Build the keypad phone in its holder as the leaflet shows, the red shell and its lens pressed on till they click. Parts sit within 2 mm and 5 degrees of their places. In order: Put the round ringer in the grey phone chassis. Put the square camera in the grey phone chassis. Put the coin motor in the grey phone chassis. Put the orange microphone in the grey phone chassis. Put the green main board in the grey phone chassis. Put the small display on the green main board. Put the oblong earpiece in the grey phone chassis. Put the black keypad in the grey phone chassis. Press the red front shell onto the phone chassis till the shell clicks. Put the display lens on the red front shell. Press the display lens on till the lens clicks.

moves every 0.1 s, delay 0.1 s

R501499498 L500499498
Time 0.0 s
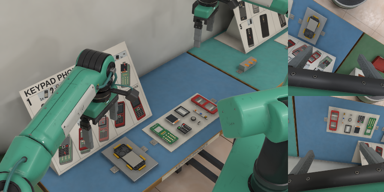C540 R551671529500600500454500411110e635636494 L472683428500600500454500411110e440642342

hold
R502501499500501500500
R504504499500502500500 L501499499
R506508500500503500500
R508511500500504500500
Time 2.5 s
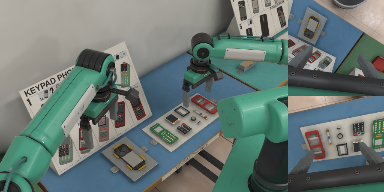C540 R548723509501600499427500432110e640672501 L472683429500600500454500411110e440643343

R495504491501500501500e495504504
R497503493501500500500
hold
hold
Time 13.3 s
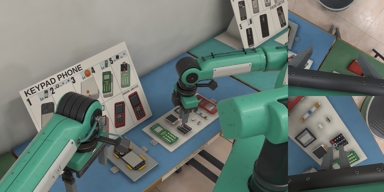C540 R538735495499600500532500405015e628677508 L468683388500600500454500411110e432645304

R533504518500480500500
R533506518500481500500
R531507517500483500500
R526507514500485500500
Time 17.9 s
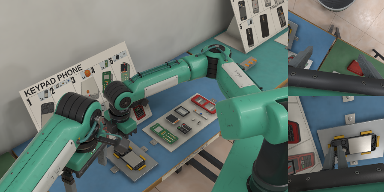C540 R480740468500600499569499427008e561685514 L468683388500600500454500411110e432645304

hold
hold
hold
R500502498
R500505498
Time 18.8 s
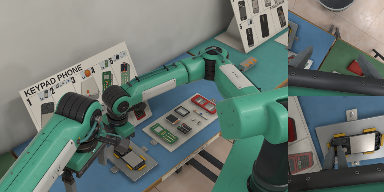C540 R480742467500600499569500427008e560687514 L468683388500600500454500411110e432645304

hold
R501500499
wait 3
R500499500500500500505
hold
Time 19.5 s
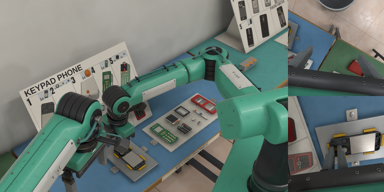C540 R480742467500600499569500427008e560687514 L468683388500600500454500411110e432645304

hold
hold
R501497499
R501494499
R504490501
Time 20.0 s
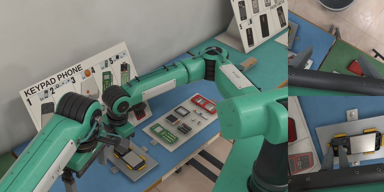C540 R480742467500600499569500427013e560687514 L468683388500600500454500411110e432645304

R509489504
R520489511
R533488519e537490508
R542488525500500500503
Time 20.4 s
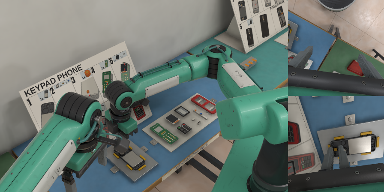C540 R485738470500600499569500427013e569684516 L468683388500600500454500411110e432645304

R545490527
R545494526
R544495526
R544496526
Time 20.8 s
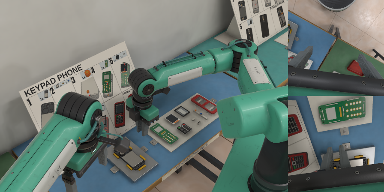C540 R504735481499600499569500427016e593681517 L468683388500600500454500411110e432645304

R545497526500501499500
R545499525
R544500526
R544502526
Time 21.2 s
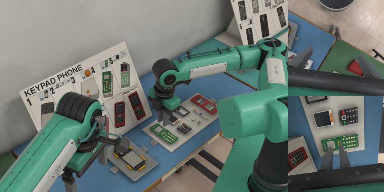C540 R522734492499600499568500427016e615678513 L468683388500600500454500411110e432645304

R544503526
R545505525
R545507525
R541508523e537494480
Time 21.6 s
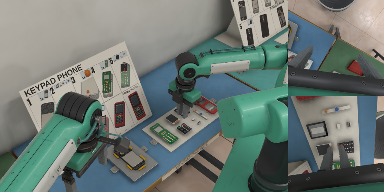C540 R540736504499600499568500427016e635674504 L468683388500600500454500411110e432645304

R534509520e528497483
R524508514
R514507508
R507505503
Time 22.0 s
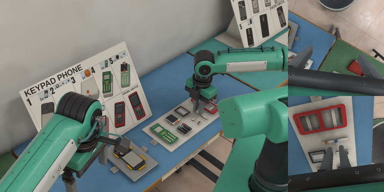C540 R553740511499600499568500427016e644673498 L468683388500600500454500411110e432645304

hold
hold
hold
R500503499
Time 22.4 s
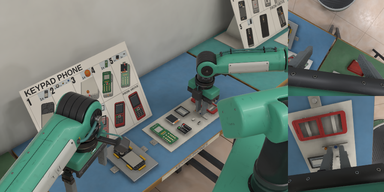C540 R554741512500600499568500427016e645673498 L468683388500600500454500411110e432645304

R500507499
R501507499500501500500
R500503499
hold
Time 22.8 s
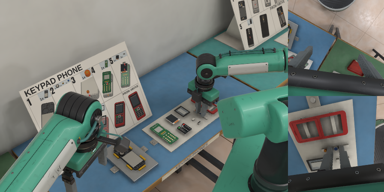C540 R554744512500600499567500426016e644673498 L468683388500600500454500411110e432645304

hold
R501499499
hold
R501499499500500500497
R500499498501500500496
hold
R500499499500500500497
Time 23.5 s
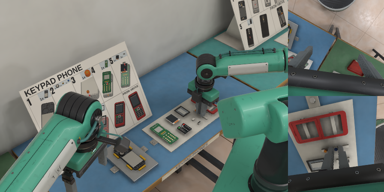C540 R554744512500600499567500426012e644673498 L468683388500600500454500411110e432645304

hold
hold
hold
R501495498
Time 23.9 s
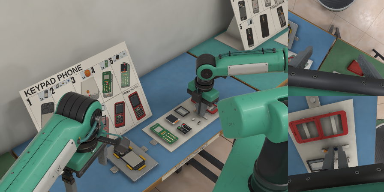C540 R554744512500600499567500426009e644673498 L468683388500600500454500411110e432645304

R500492498
R494488495
R486485490
R472484480
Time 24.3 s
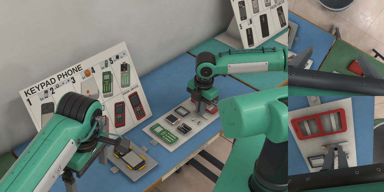C540 R552741511500600499567500426009e644673499 L468683388500600500454500411110e432645304

R461485471
R454487467
R454490467
R454493467500499500500
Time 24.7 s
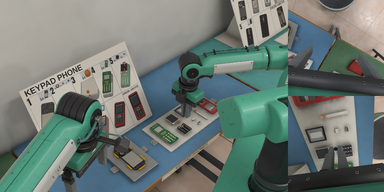C540 R536735500500600499567500426009e631676506 L468683388500600500454500411110e432645304

R455495467
R455497466e442506517
R454499466
R454501467
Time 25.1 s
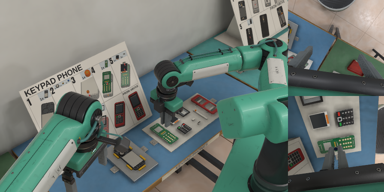C540 R515734485500600499568499427009e602680516 L468683388500600500454500411110e432645304

R455503467
R455505467
R456507468
R462508472
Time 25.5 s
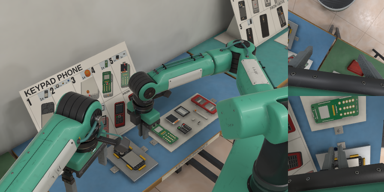C540 R496737472501600499568499427009e576683517 L468683388500600500454500411110e432645304

R470508477500499501500
R481507485
R490505492
R497503497
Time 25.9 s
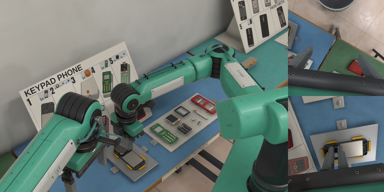C540 R487740465500600499569499427009e566685515 L468683388500600500454500411110e432645304

hold
hold
hold
R501502499
R501505499
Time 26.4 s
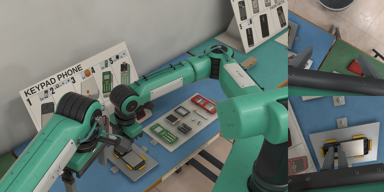C540 R486740465500600499569499427009e565686515 L468683388500600500454500411110e432645304

R501505499
R500503499
hold
hold
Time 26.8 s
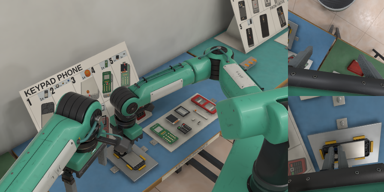C540 R486742465500600499569499427009e565687515 L468683388500600500454500411110e432645304

hold
R500499499501500500505
Re498497500
hold
hold
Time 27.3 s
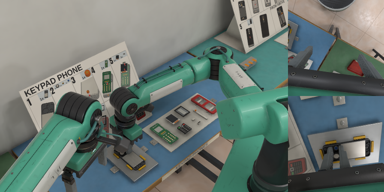C540 R486742465500600500568500427014e564687515 L468683388500600500454500411110e432645304

R501497499
R501493499
R504490502
R509489506
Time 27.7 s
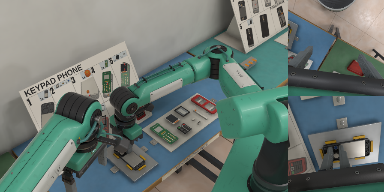C540 R486741465500600500568500427014e564686515 L468683388500600500454500411110e432645304

R520488515
R532487525
R541488533500501500497
R543491535
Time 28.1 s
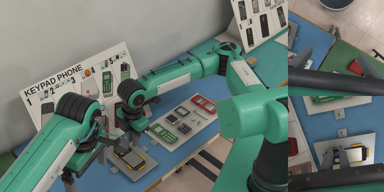C540 R496736473500600500568500427012e581683517 L468683388500600500454500411110e432645304

R544494534
R543496534
R543497534
R543498534
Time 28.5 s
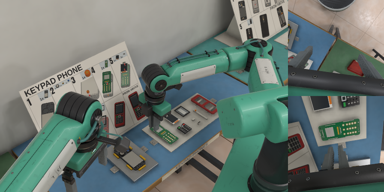C540 R514734488499600500568500427011e605680515 L468683388500600500454500411110e432645304

R543500534500500500500
R543502534
R543505534
R543507534
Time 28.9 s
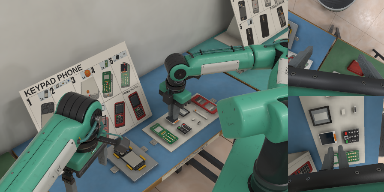C540 R532735502499600500568500427011e627677509 L468683388500600500454500411110e432645304

R540508531
R533509525e526496486
R524509517e516499491
R514508510
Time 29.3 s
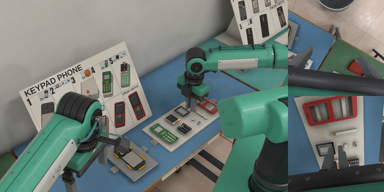C540 R547739514499600500568500427011e639674502 L468683388500600500454500411110e432645304

R507505505
hold
hold
hold
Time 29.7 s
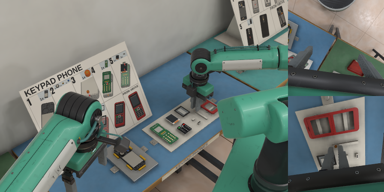C540 R549741517499600500568500427011e640674501 L468683388500600500454500411110e432645304

R500502498500501500500
R500506498
R500506499
R500503499
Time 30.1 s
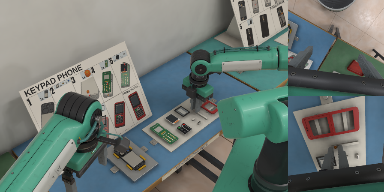C540 R549743516499600500567500426011e640674501 L468683388500600500454500411110e432645304

hold
hold
R501499499
hold
hold
R500499499
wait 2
R501499499500499500497
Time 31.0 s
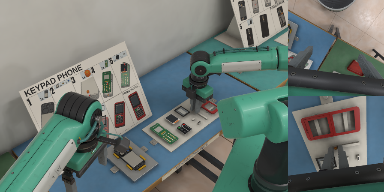C540 R549744516499600500567500426011e640674501 L468683388500600500454500411110e432645304

hold
R501499499500500500497
R500499499
hold
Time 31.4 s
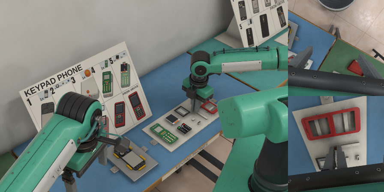C540 R549744516499600499568500427005e640674501 L468683388500600500454500411110e432645304

R500499499500500500509
R500497499
R501494499
R498490496
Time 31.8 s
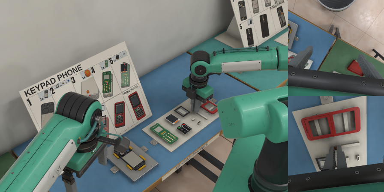C540 R549744516499600499568500426006e640674501 L468683388500600500454500411110e432645304

R494487491
R486486481
R477485470
R470486461
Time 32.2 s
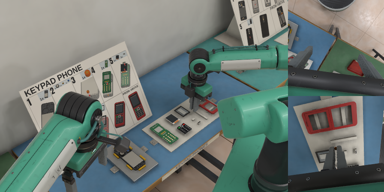C540 R545739511499600499568500426006e636675504 L468683388500600500454500411110e432645304

R468489459
R469492458500500500500
R469494458
R469495458
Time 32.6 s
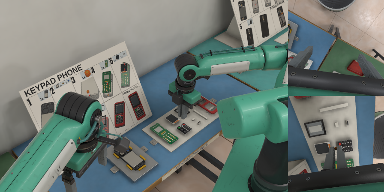C540 R532735495500600500568500426006e622678511 L468683388500600500454500411110e432645304

R468497459e453505516
R468499459
R469500459
R470501458
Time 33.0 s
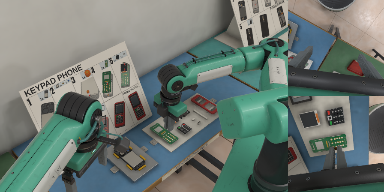C540 R519734478500600500568500426006e601680516 L468683388500600500454500411110e432645304

R469502459
R469504459
R469506459
R472507461e447506495
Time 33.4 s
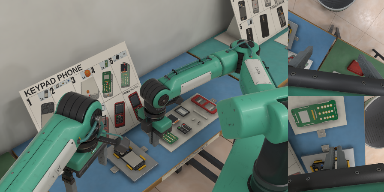C540 R506736462500600500568500426006e577684517 L468683388500600500454500411110e432645304

R477507468500499501500
R483507477
R490506486
R496504493500500500500
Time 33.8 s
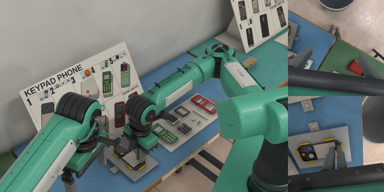C540 R497739450500600500568500427006e563686514 L468683388500600500454500411110e432645304

hold
hold
hold
hold
R501503499
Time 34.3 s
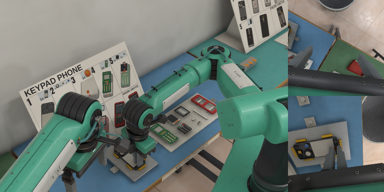C540 R496740449500600500568500427006e562686514 L468683388500600500454500411110e432645304

R501506499
R501506499
R501503499
hold
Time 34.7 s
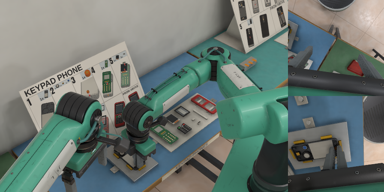C540 R496742449500600500568500427006e562687514 L468683388500600500454500411110e432645304

hold
hold
R501499499500500500510
R500499499500500500505
hold
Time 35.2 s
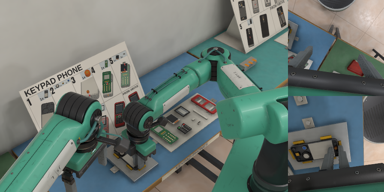C540 R496742449500600499568500427011e562687514 L468683388500600500454500411110e432645304

hold
R501497499
R501493499
R501493500
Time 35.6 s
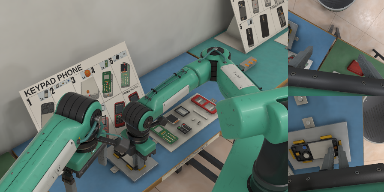C540 R496742449500600499568500427011e562687514 L468683388500600500454500411110e432645304

R501495500
hold
R500499499
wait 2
R502497501500503500539
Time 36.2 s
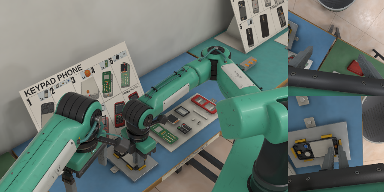C540 R496740449500600499568500427011e562687514 L468683388500600500454500411110e432645304

R504494504500506500500
R506491509500512500500
R509491513500517500500
R510493516500519500500
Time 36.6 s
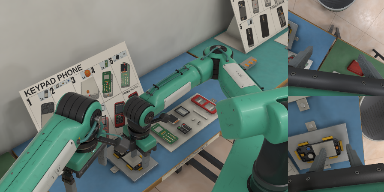C540 R497739451500600499561500421050e565686515 L468683388500600500454500411110e432645304

R510494516500519500500
R510495516500519500500
R510496515501520500500
R510496515501520500500
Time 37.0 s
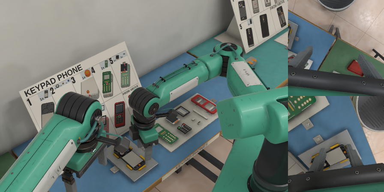C540 R502736459500600499534499406050e575684517 L468683388500600500454500411110e432645304

R510497515500519500500e519494502
R510498516500519500500
R510498515500519500500
R510498515500520500500
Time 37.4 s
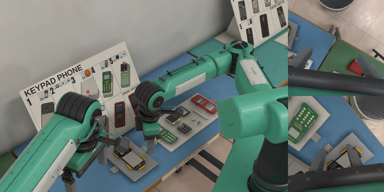C540 R506735466500600500506500400050e584682517 L468683388500600500454500411110e432645304

R510499516500520500500
R510500516500519500500
R510501515500519500500
R510501515501519500500
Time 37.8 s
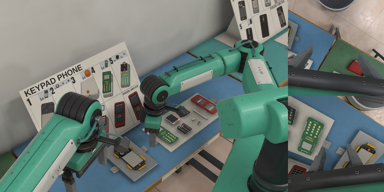C540 R510735472500600499478499402050e592682517 L468683388500600500454500411110e432645304

R510502515501519500500
R510502516500520500500
R509503515500520501500
R509504515500519501500
